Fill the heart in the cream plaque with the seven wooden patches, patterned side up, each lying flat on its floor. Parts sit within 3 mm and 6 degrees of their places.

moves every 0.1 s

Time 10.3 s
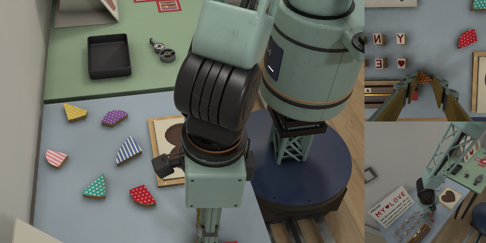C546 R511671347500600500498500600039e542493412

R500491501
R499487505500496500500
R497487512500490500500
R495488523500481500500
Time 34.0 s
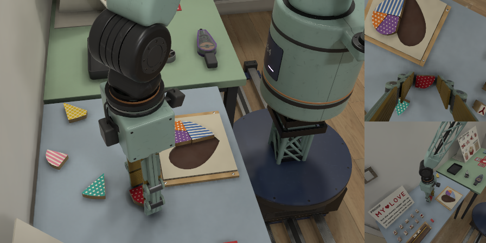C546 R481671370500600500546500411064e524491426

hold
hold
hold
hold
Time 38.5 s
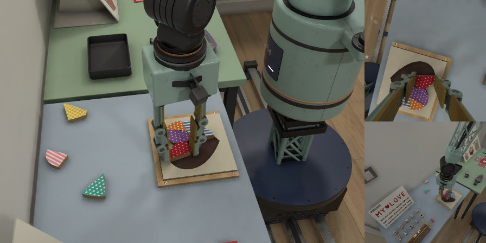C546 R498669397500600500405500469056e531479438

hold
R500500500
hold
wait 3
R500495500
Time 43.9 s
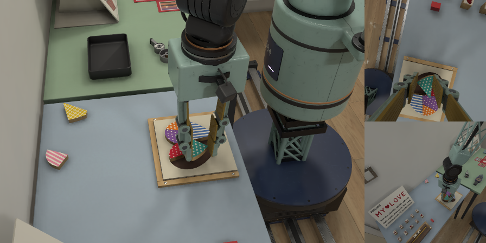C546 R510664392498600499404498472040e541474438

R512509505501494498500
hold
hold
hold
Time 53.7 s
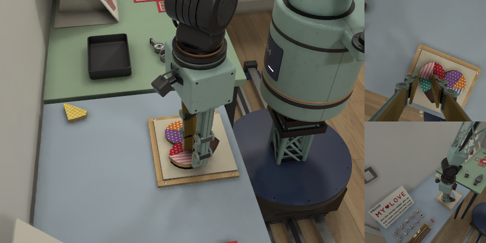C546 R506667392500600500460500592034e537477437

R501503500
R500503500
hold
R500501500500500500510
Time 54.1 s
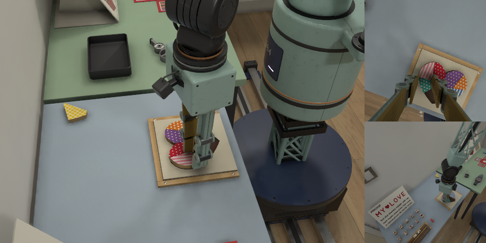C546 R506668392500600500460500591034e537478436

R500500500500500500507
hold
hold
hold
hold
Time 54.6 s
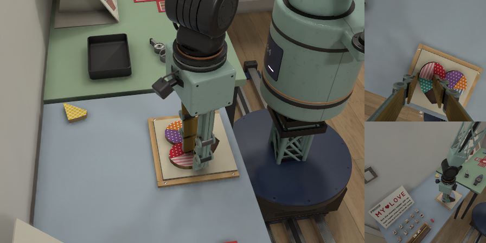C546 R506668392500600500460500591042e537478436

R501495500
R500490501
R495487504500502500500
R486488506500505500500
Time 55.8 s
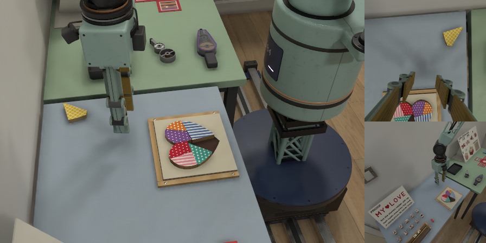C546 R465659412502600499508501600058e518477454

R441504529501520502500
R445506528502518502500
R452507524502516503500
R459509520501513503500
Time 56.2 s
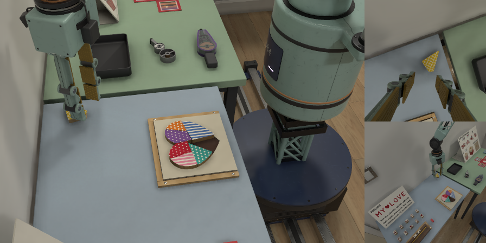C546 R443661423502600499532500595058e504483461

R471511514501510503500
R481512509501506502500
R491508504501503502500
R497503501
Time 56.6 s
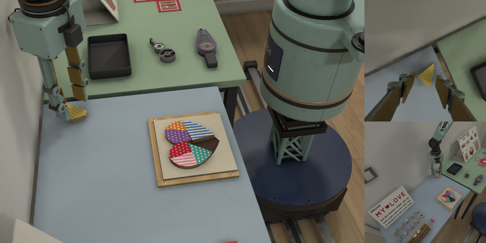C546 R436665427501600500540500592058e497487463

hold
hold
R500505500
R500510500
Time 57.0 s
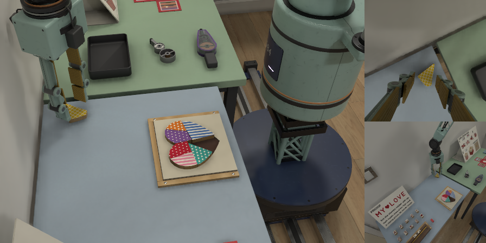C546 R436666426500600500540500592058e498487462

R500512499
R500509499
R500505500
R500504500
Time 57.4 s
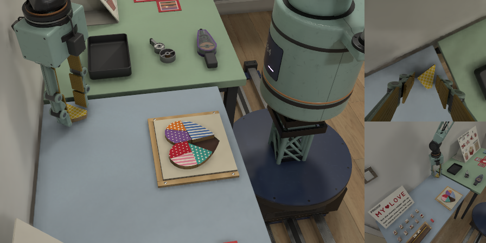C546 R436670426500600500540500592058e496489461

hold
R500502500
R500501500500500500480
R500500500
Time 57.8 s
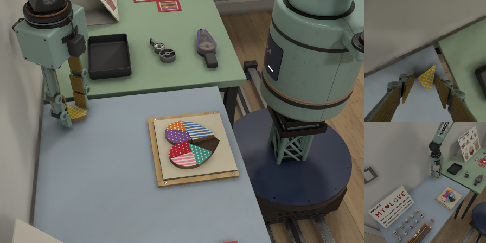C546 R436670426500600500540500592058e495490460

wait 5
R500500500500500500494
hold
hold
hold
hold
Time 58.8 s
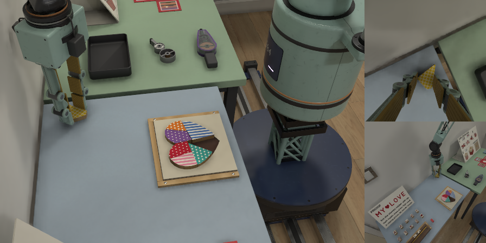C546 R436670426500600500540500592042e495490460

R500496500
R501491500
R507487498500498500500
R515485496500496500500
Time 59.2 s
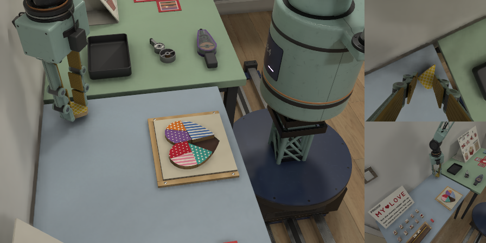C546 R438666426500600500538500592042e497487461

R527486492500493500500
R537487488500490500500
R549490484501487499500
R557492482501485499500
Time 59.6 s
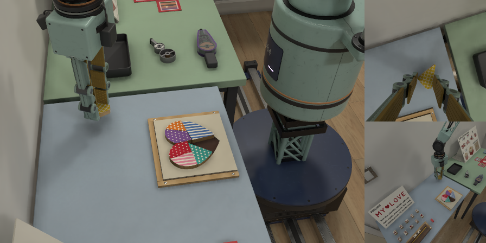C546 R454661420498600500523500597042e508480459

R565494480500483498500
R568495479500482498500
R569498479500482497500
R568500479500482497500
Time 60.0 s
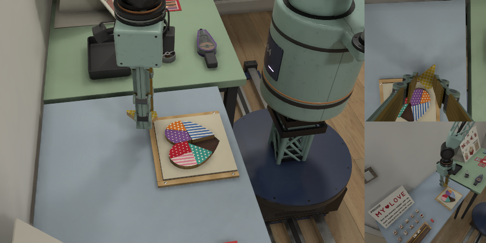C546 R483660412497600501498499600042e525473453

R565502479500483497500
R562503481500484497500
R554506483499486497500
R545508486499488497500
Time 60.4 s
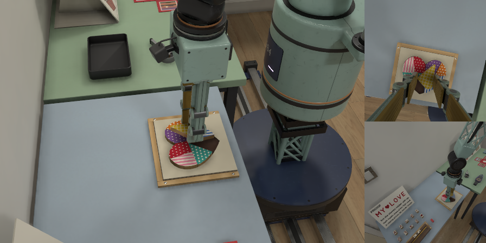C546 R507661405497600501476499597042e539471446

R532510490499491497500
R520510494499495497500
R509507497499498497500
hold
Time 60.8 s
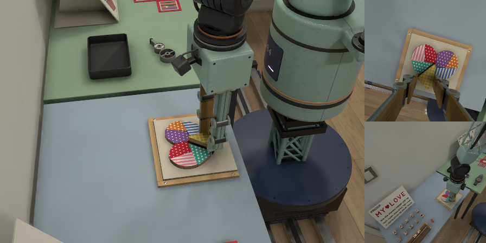C546 R515665402500600500469500595042e542472442

R500500500500500499500
R500500500
hold
hold
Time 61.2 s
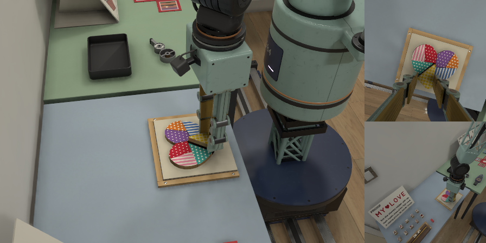C546 R515665402500600500469500595042e541472442

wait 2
R500501500
R500503500
R500504500
R499504500
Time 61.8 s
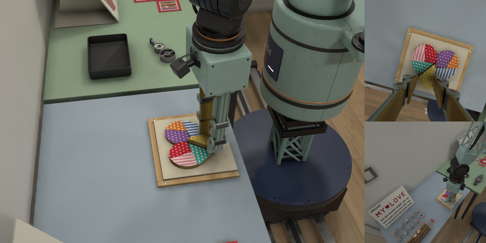C546 R515666402500600500469500595042e541473441

R499504501
R498504501
R499503501
R500502500
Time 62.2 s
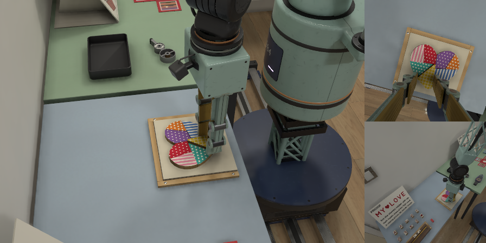C546 R514667403500600500469500595042e540474440

hold
R500501500500500500510
R500501500500500500508
hold
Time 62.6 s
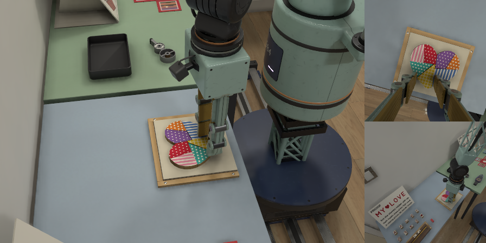C546 R514668402500600500469500595050e540474440

R500500500
hold
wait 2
R500495500
R500489500
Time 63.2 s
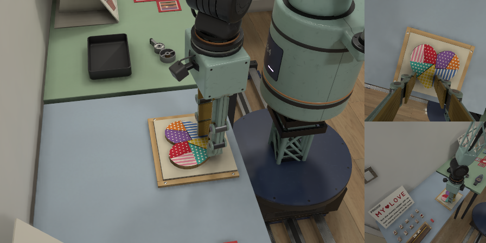C546 R514667402500600500469500595050e540474440

R500480500
R500473500500500500540
R500463500500500500540
R500457500500500500540
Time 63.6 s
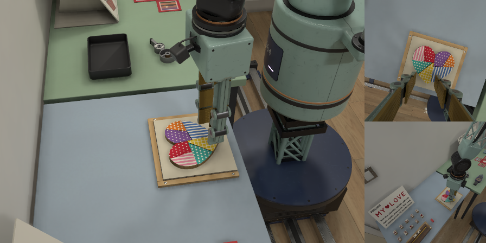C546 R514656403500600500469500595051e546467448

R500464500500500500540
R500482499501500500540
R499497499501500499540
R500501499501500499540
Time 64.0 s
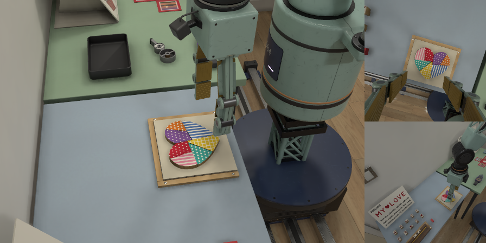C546 R514647402500600500469500595105e551463455

R500500501500500500540
R500500500500500500540
R500500500500500500540
R500500500500500500528
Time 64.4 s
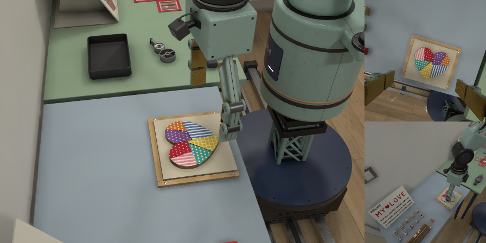C546 R514647403500600500469500595162e550463455

R500500500
hold
hold
hold
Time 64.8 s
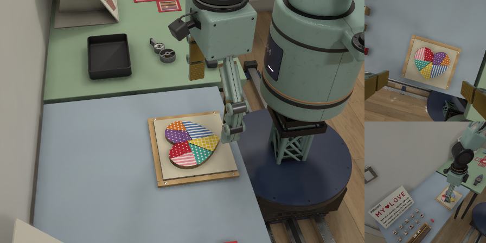C546 R514647402500600500469500595176e550463455

hold
hold
hold
hold
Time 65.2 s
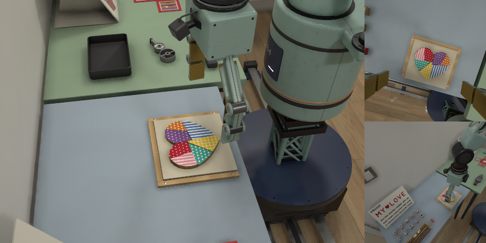C546 R514647402500600500469500595176e550463455

hold
hold
hold
hold
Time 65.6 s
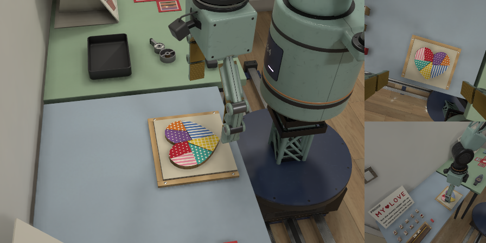C546 R514647402500600500469500595176e550463455

done
